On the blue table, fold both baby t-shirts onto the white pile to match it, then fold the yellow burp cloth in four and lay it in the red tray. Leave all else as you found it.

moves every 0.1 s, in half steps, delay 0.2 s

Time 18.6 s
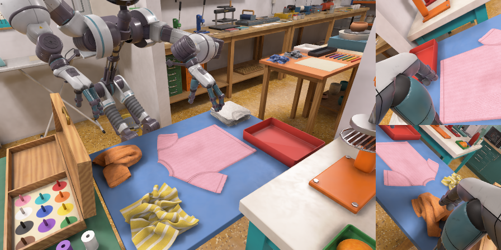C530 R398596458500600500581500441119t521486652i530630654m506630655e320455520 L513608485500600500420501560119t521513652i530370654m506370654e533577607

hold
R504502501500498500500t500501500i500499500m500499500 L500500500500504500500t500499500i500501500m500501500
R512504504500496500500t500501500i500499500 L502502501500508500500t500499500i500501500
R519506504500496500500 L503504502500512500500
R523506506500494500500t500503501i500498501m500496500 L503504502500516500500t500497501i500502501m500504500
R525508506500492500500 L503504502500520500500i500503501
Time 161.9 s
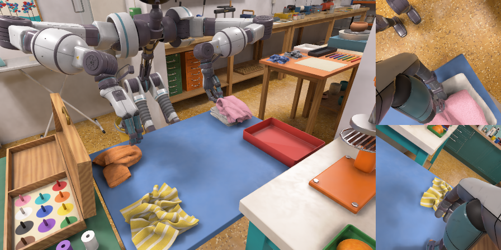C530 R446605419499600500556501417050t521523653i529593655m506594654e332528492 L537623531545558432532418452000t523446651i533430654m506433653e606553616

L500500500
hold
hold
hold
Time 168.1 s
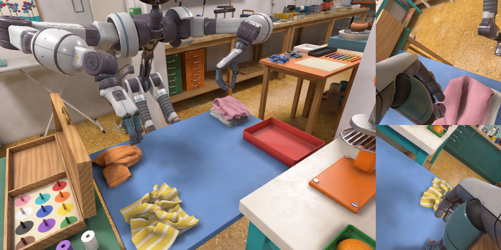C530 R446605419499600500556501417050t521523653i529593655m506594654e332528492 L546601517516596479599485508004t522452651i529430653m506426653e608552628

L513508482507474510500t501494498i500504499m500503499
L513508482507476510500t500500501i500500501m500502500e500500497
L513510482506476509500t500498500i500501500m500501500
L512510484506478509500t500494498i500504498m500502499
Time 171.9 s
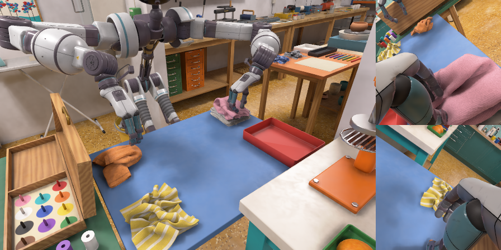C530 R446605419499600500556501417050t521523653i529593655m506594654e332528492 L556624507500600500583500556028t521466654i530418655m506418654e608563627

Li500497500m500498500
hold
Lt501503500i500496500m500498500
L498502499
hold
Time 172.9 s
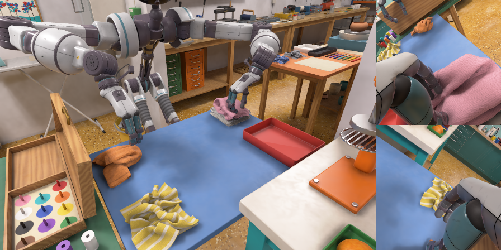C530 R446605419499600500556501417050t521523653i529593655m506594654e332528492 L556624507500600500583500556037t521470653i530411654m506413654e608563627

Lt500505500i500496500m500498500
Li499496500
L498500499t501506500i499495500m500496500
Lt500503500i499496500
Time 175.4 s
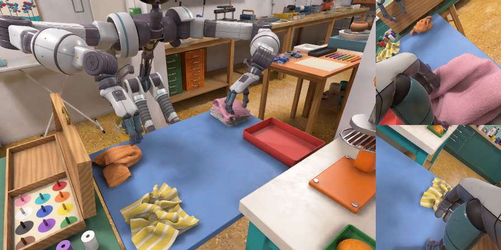C530 R446605419499600500556501417050t521523653i529593655m506594654e332528492 L555625506500600500583500556074t521489653i529393654m506395654e607562626

L500502500i500497501
hold
hold
Lt500503500i501497500m500497500
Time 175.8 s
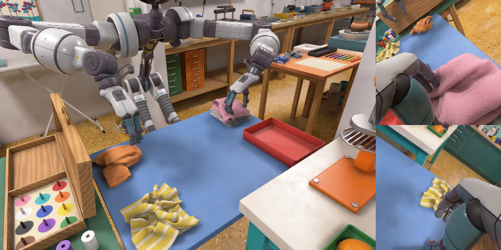C530 R446605419499600500556501417050t521523653i529593655m506594654e332528492 L555625506500600500583500556079t521491653i529391655m505393654e607562625

L498500499
Lt500503500i501496500m500497500
Lt500503500i500496500m500497500
hold
Li500498499
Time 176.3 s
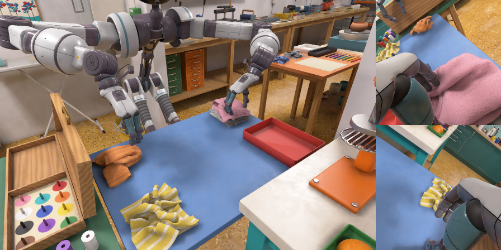C530 R446605419499600500556501417050t521523653i529593655m506594654e332528492 L555625506500600500583500556085t521494653i530388655m505390654e607562625

Lt500503500i500497499m500497500
L498500499i500497499
Li500497500
hold
L500502500t500503500i500497500m500497500
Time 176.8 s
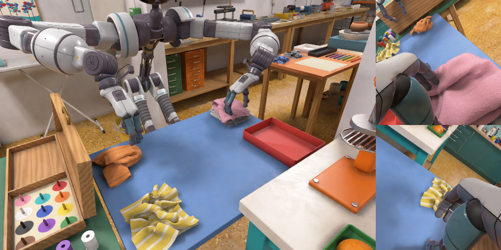C530 R446605419499600500556501417050t521523653i529593655m506594654e332528492 L555625506500600500583500556092t521498653i530384654m505386654e607562625

hold
Li500498500
L498500499
Lt500503500i500498500m500498500
Li500498500
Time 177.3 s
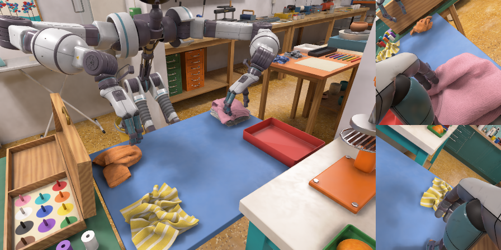C530 R446605419499600500556501417050t521523653i529593655m506594654e332528492 L555625506500600500583500556098t521501653i530381654m505383654e607562625

Lt500502500
hold
Lt500502500i500497500m500497500
hold
L498500499
hold
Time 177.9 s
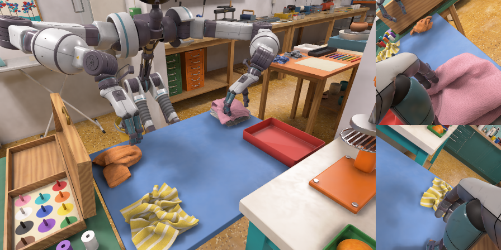C530 R446605419499600500556501417050t521523653i529593655m506594654e332528492 L554625506500600500583500556106t521505653i530377654m505379654e607562625

Lt500502500i500498500m500497500
Li500499500
Lt500502500
Li500501500
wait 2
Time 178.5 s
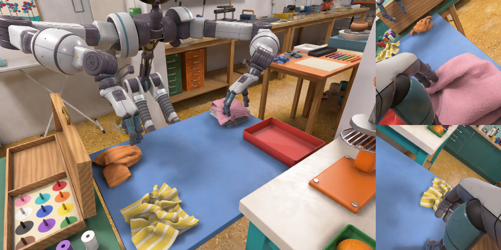C530 R446605419499600500556501417050t521523653i529593655m506594654e332528492 L554625506500600500583500556112t521508653i530376654m505376654e607562625

hold
R500498500 L500498500500502500500
R500488500e503474502 L500490500e496528502
R500472500e508446506 L500474500e489546505
R501454498498500499500e510426507 L500458500e485540504
R500444500e510418507 L500446500e483522500
R499440502e511416508 L500442500498500499500e484510498
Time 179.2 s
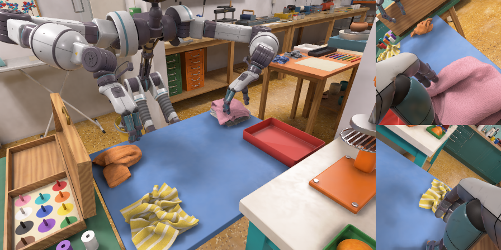C530 R446601419499600500556500417050t521523653i529593655m506594654e333523493 L554621506500600500583500555112t521508653i530376654m505376654e606567625

R499450502e510428507 L498450499e484502498
R500454500e511434505 L500454500e485494497
R501456498e509436504 L501458498e485488497
R500456500e511434505 L501458498e483486496
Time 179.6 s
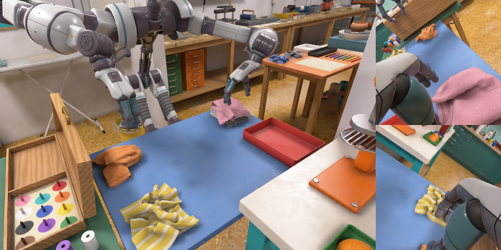C530 R446589419500600500556500417050t521523653i529593655m506594654e334506495 L554609506500600499583500555112t521508653i530376654m505376654e603570625

R500456500e511434505 L500458500e482486497
R500458500e513434506 L499458502e481486496
R500462500e514434505 L497462500e478490497
R500472500e517436504 L497472500e475492497
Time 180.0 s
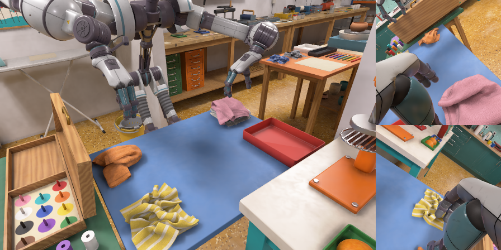C530 R446579419500600500556500417050t521523653i529593655m506594654e337492496 L555599506500600499583500555112t521508653i530376654m505376654e600567625

Re519444501 L500488500503500500500e474502499
R500504500502500501500 L499504502e478518497
Le488518499
hold
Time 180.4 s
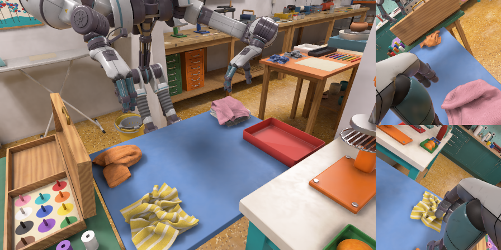C530 R446574419500600500556500417050t521523653i529593655m506594654e340479496 L554594506500600500583500555112t521508653i530376654m505376654e594566624

hold
hold
R499498502
R499498502 L499498502 B501500500
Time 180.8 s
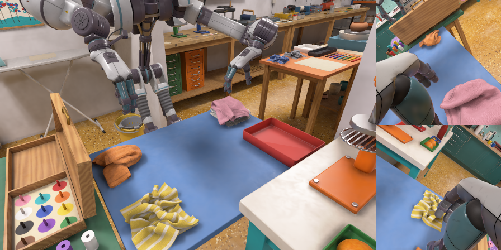C530 R446575419499600501556501417050t521523653i529593655m506594654e341478496 L554595506500600500583499555112t521508653i530376654m505376654e593568624

R497500505 L497500505 B503500500
R494500508 L495500507 B505500500
R492500511 L493500510 B507500500
R491498513 L491498513 B509500500
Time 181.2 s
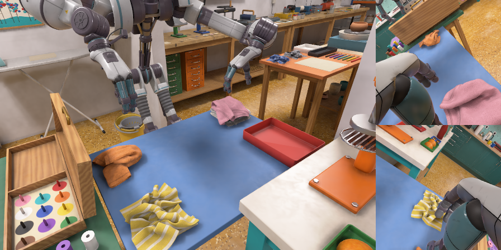C530 R446575419499600501556501417050t521523653i529593655m506594654e341478496 L554595506501600500583499555112t521508653i530376654m505376654e593568624

R488498516 L488498516 B511500500
R487500518 L486500520 B512500500
R485500521 L487500522 B513500500
R484498523 L485500524 B515500500
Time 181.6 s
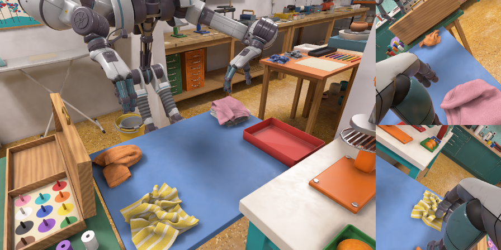C530 R446575419499600500556501417050t521523653i529593655m506594654e339479495 L554595506501600500583499555112t521508653i530376654m505376654e596568623

R481498523 L483498525 B516500500
R483502525 L483500525 B516500500
R483500525 L484500526 B516500500
R480500528 L482498526 B516500500
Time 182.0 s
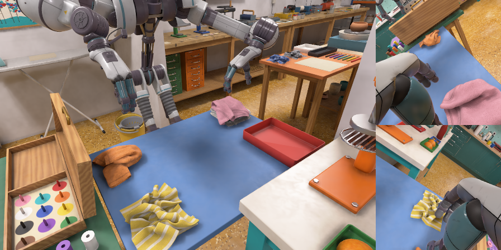C530 R446575419500600500556501417050t521523653i529593655m506594654e337481493 L554595506501600500583499555112t521508653i530376654m505376654e600569623

R480498528 L482498526 B516500500
R482500526 L483500527 B516500500
R484500523 L484500526 B515500500
R485500521 L485500521 B514500500
